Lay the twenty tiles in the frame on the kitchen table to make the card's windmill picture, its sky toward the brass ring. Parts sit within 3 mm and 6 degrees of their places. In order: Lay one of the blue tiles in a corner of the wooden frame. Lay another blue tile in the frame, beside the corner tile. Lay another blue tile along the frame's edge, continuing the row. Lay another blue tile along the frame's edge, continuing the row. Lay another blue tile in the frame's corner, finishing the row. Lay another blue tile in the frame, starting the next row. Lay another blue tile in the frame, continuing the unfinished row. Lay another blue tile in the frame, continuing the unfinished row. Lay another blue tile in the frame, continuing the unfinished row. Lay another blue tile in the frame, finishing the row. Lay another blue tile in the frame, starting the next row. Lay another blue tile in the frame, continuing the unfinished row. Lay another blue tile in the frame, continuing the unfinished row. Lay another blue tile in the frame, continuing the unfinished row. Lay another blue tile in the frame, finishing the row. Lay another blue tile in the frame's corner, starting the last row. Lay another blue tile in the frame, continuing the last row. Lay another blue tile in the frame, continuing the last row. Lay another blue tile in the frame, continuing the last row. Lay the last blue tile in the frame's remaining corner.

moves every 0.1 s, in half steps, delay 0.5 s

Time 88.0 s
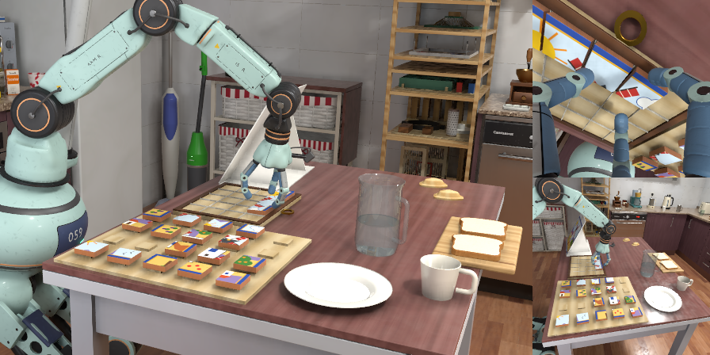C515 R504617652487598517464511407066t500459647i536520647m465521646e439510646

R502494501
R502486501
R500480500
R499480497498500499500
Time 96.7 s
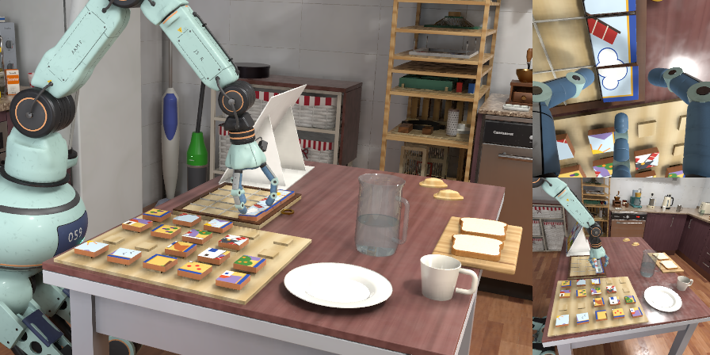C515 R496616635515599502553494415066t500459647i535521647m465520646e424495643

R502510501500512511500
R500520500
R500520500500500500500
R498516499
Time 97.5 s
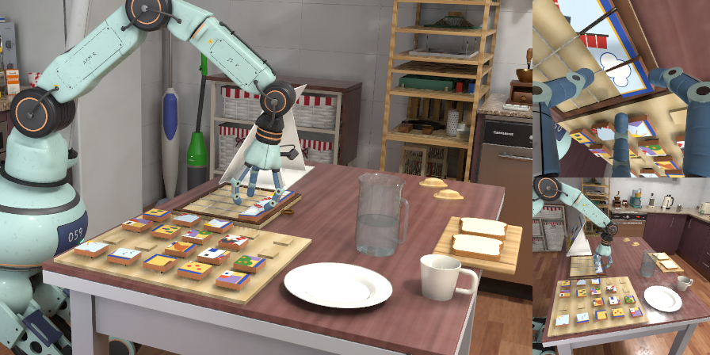C515 R496615636480598508513510401066t500459647i535521647m465520646e436507642

R495500502
hold
R502494501
R503486499
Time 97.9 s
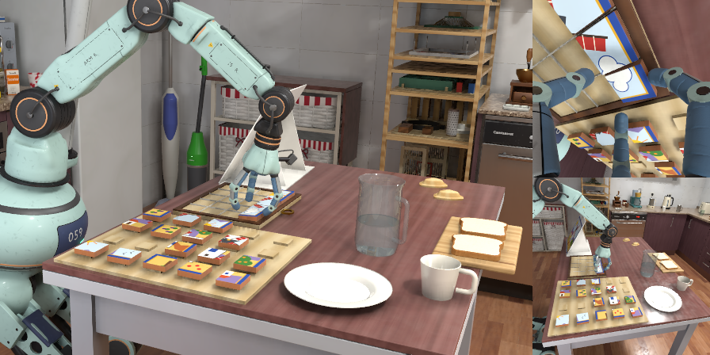C515 R495618637480598508513511401066t500459647i535521647m465520646e437508642

R501480498
R501478498499500497500
R504490495493500482500
R506506492487500469500
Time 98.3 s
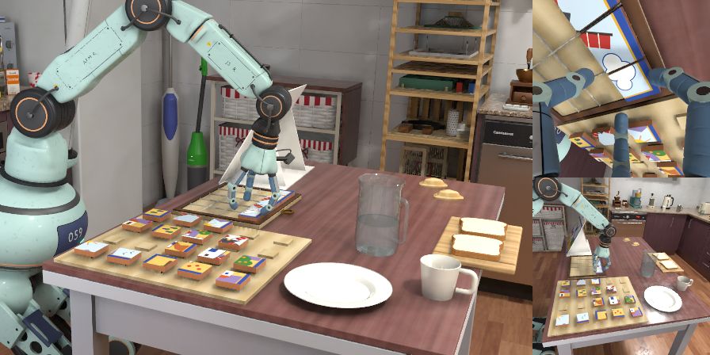C515 R494618637480598508513511401066t500459647i535521647m465520646e436507642

R505512493488500471500
R505514493494500484500
R503510497497500492500
R501504498499500497500
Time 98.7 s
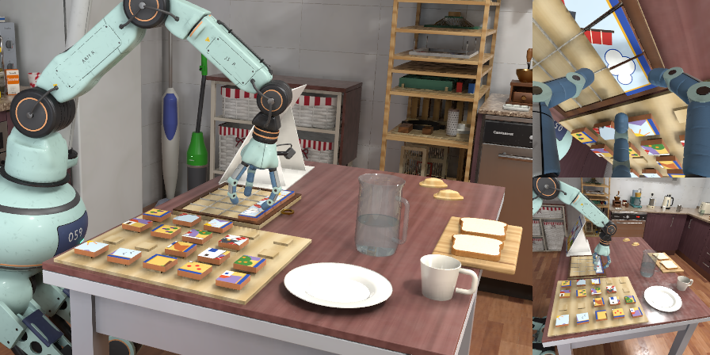C515 R495614637481598508513510401066t500459647i535521647m465520646e434505642

hold
R500500500
R500500500500498500500
R496500494500486500500
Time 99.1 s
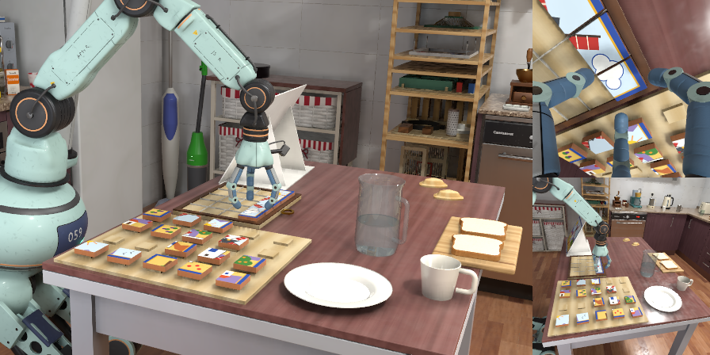C515 R496616635499600500514501401066t500459647i535521647m465520646e429500643

R488498486500472500500
R480496476500448500500
R471496466500426500500
R460494455500416500500
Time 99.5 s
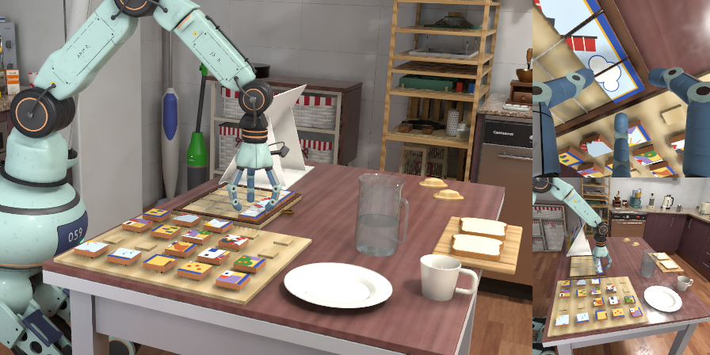C515 R497616635500600500514500401066t500459647i535521647m465520646e429500644

R455490446500412500500
R453490446499408502500
R458494450499410502500
R465502459500412500500
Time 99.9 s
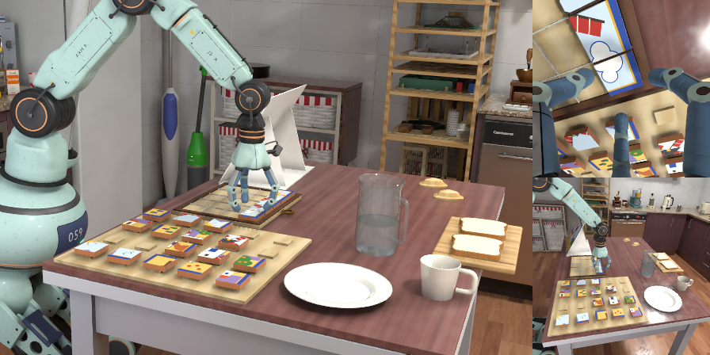C515 R494616632500600500536500407066t500459647i535521647m465520646e427498642

R474506469500418500500
R482508481499440502500
R491510490499462502500
R497508497500480500500
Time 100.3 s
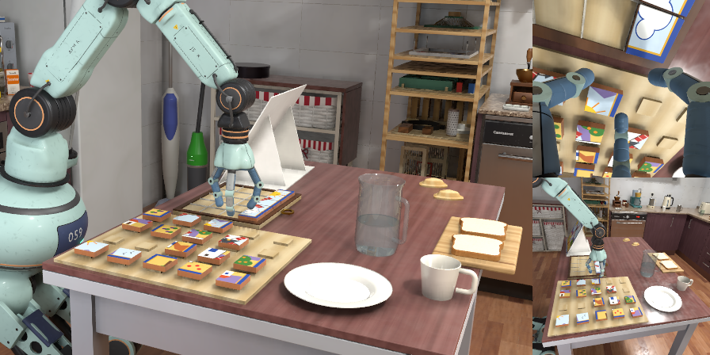C515 R485614621501600500586499449066t500459647i535521647m465520646e422495639

hold
hold
R501510503499504502500
R501520503499506502500
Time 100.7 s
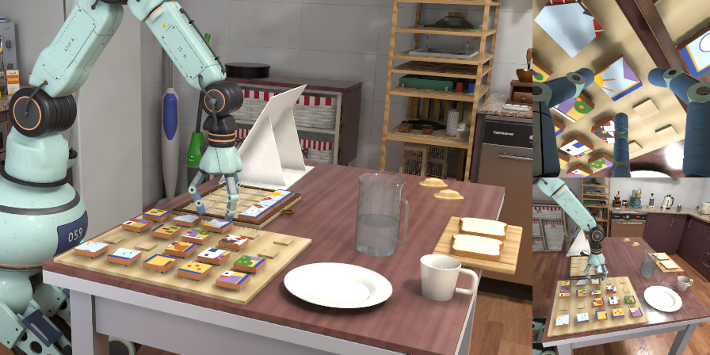C515 R479615614500600500600500505066t500459647i535521647m465520646e419493637

R502524501500506500500
R500522500i499499500
R500516500t500504499i495497499m504497499
R500510500t500505500i496497500m504498501
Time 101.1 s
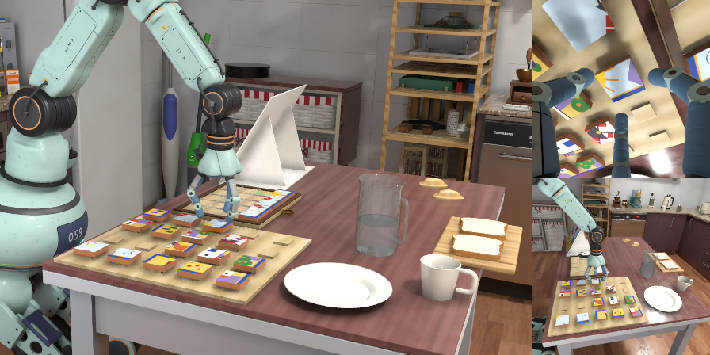C515 R478616613500600500599499514066t500459647i535521647m465520646e419494636

Rt500506500i496498500m504498501
Rt500504499i495497499m504498499
R500500500t500506499i492495498m507495498
hold
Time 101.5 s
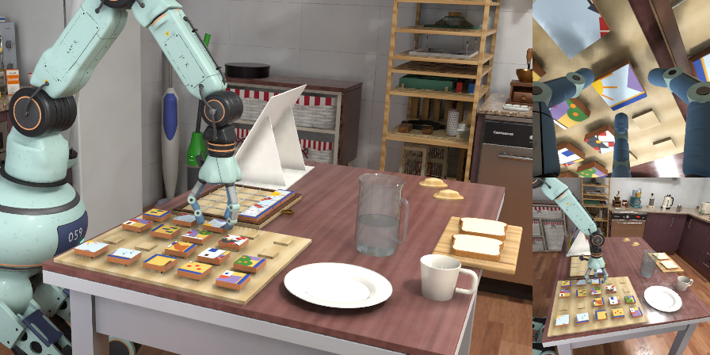C515 R478621614500600500599500511066t500459647i535521647m465520646e422496635

Rt500506499i495497499m507494498
R500498500
R500488500
R501476503500498500500
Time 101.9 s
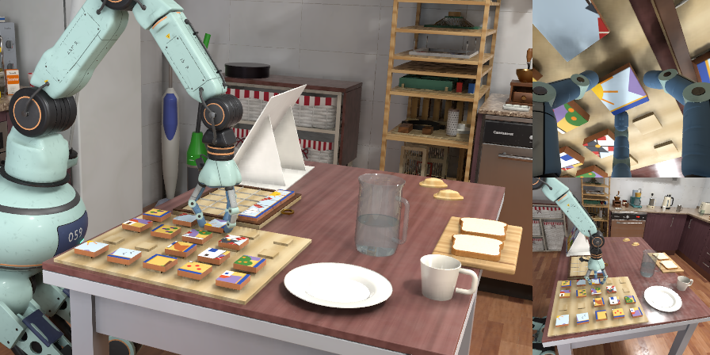C515 R478622614500600500599500511055t500464646i530517646m469519647e423496635

R506462516500492500500
R511454535500484500500
R523456564500468500500
R532464589500452500500
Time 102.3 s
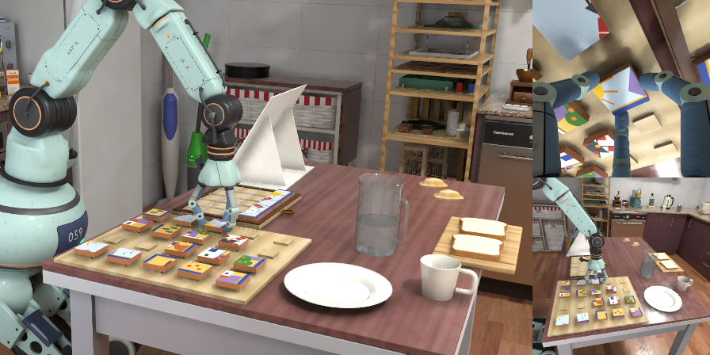C515 R478622614500600500599500511051t500465646i527515646m470518646e423496635

R538472605500440500500
R538482610501436498500
R538490611503432497500m506493499
R538496611504430495500
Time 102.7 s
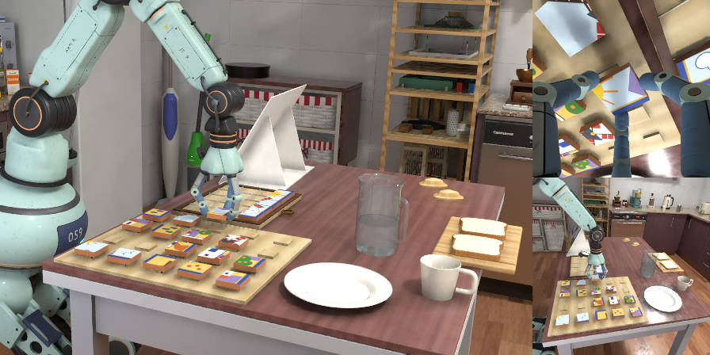C515 R480615617500600500599500517051t500465646i527515646m470518646e419493638

R540502612503430493500
R540506612505432489500
R538512610505432489500
R535516602503434488500
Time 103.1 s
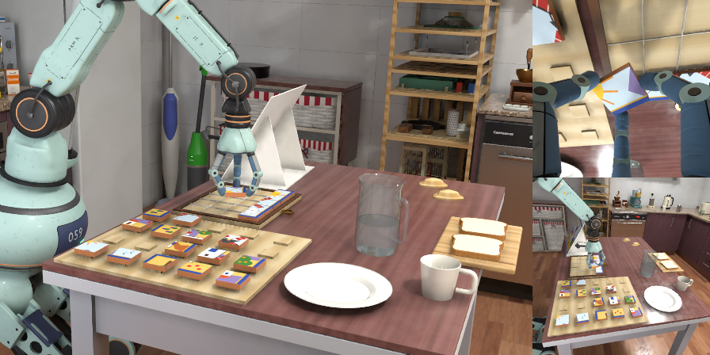C515 R487608639501600499583500556051t500465646i527515646m470518646e419492646

R532522589501438487500
R525526569501448487500
R514526543502464490500
R507522520500478494500
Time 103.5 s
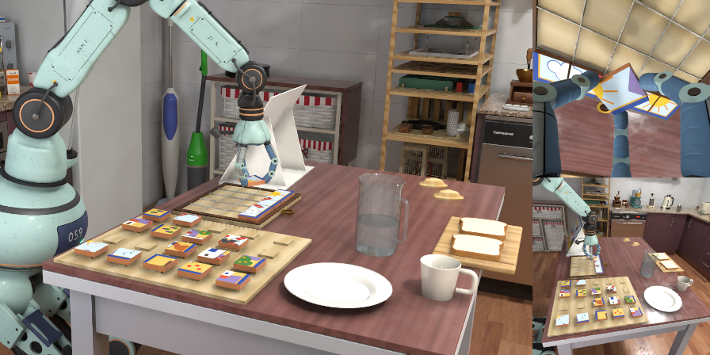C515 R496608665505600503542495591051t500465646i526515646m470517647e423494654

R501514507
hold
R500500500503500499500
hold
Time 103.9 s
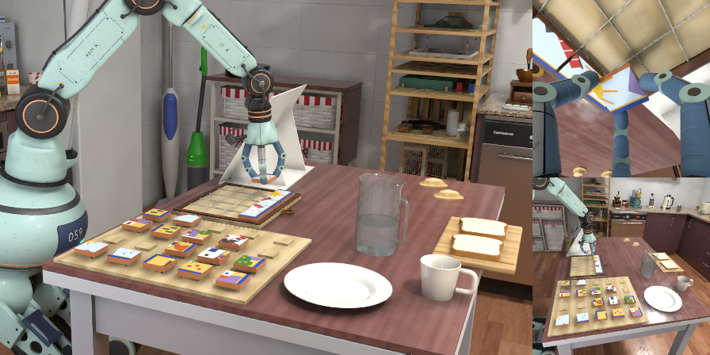C515 R503613685511599507496494600051t500465646i526515646m470517647e429499661

R501500498500500500500
hold
R500502500
R497508501
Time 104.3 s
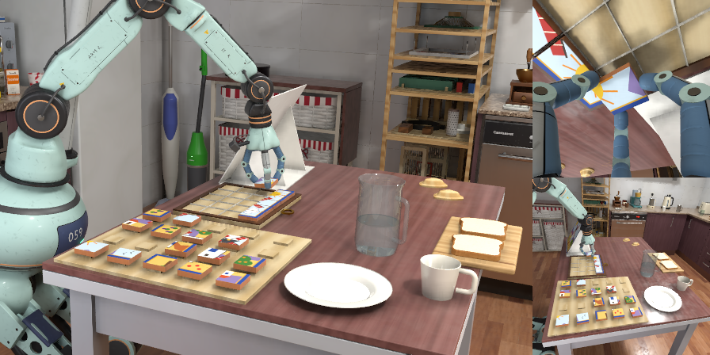C515 R504616688513599508486494599051t500465646i526515646m470517647e430500662

R495514502500502500500
R496516500
R498518499
R500514500
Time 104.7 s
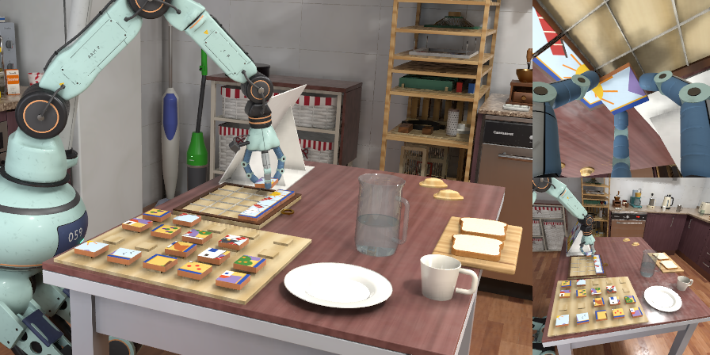C515 R504616688514599509486493599051t500465646i526515646m470517647e430500662

R500508500t500507498i497498499m506493497
R498506499
R498504499t500505499i498499499m505495498
R497502501500498500500t500502500i499499500m502498500
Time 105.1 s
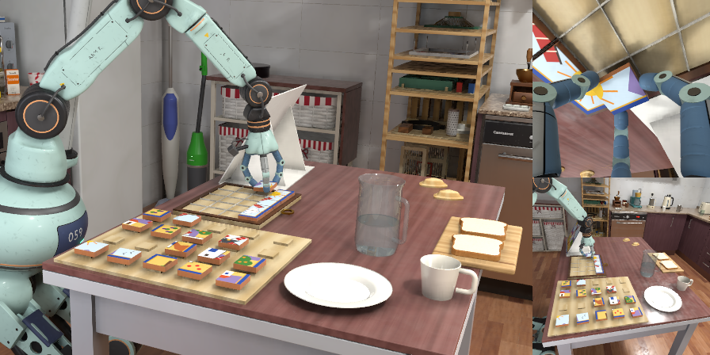C515 R503619688514599508487493599051t500465646i526515646m470517647e431501662

R497502501500496500500t500499500i501500500m499501500
R499500502500496500500t500497500i503501500m498502500
R499500502t500495500i505503500m496502500
Rt500494500i507504501m496502500
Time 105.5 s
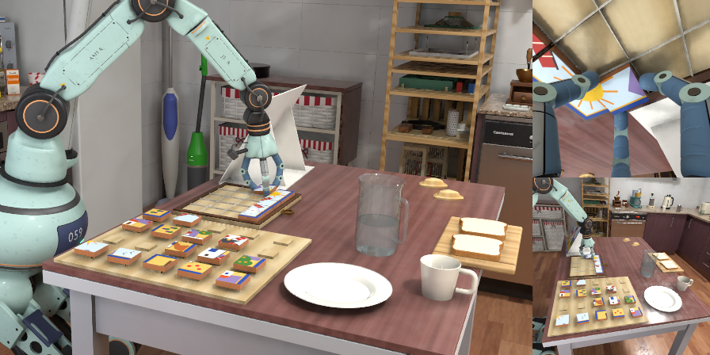C515 R503621688514599508487493599051t500465646i526515646m470517646e432502663

Rt500497500i506504501
hold
Ri503501500
R500498500
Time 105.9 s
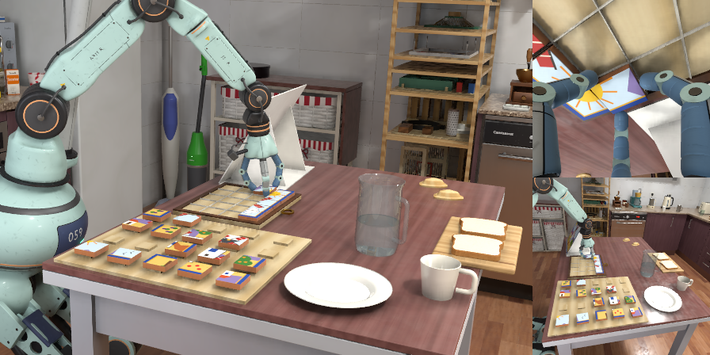C515 R503621688513599509484493599055t500462647i528516646m468519647e432502663

R500488500
R497476497
R485466483
R471462462499504502500
R453464432498510504500
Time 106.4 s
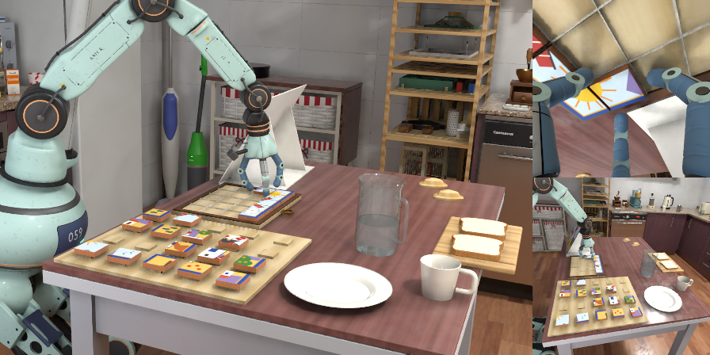C515 R503621688513599509484493599066t500458647i535520647m464521647e432502663

R435470412500514504500
R426478402500520506500
R425484399499524508500
R424488396498528510500
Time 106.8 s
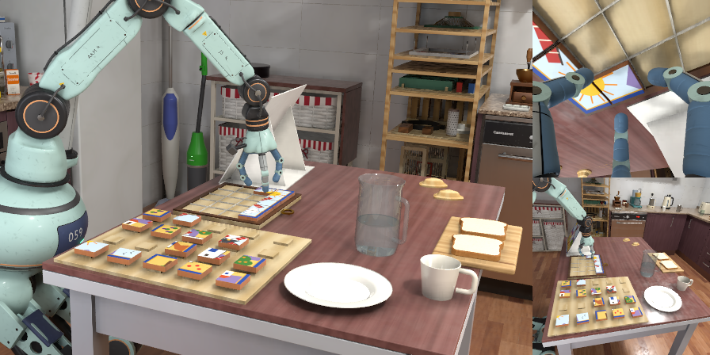C515 R501617687514599509484493599067t500458647i536520646m464521647e429499661

R426492397498530510500
R426494397496530509500
R425496395496530509500
R424498396496532509500
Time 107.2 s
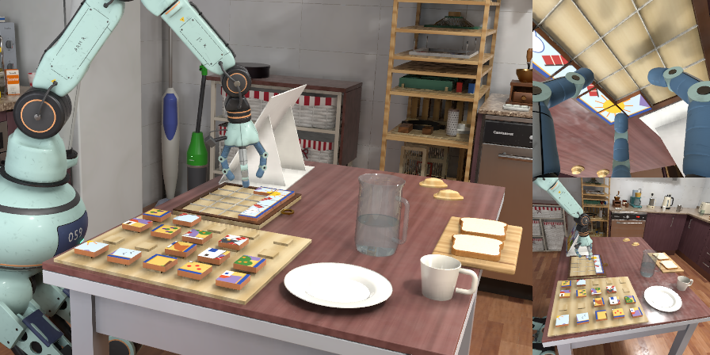C515 R488610669512599507495493600067t500458647i536520646m464521647e417490654

R424498396497532507500
R424500396495530507500
R424502396495532507500
R426504397497532507500
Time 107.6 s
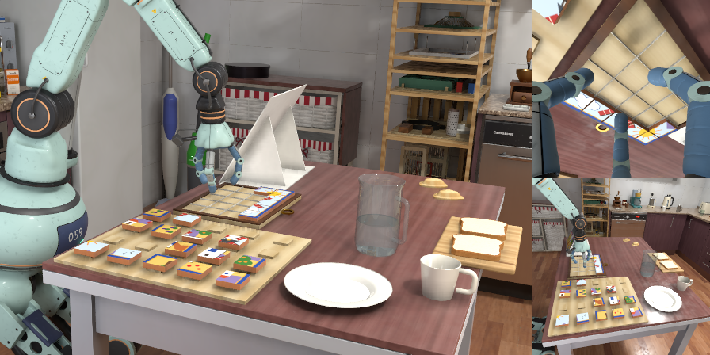C515 R472608646507600505517494598067t500458647i536520646m464521647e406484648

R424506396498530506500
R423508394497530503500
R424510396497530503500
R424514396497530503500
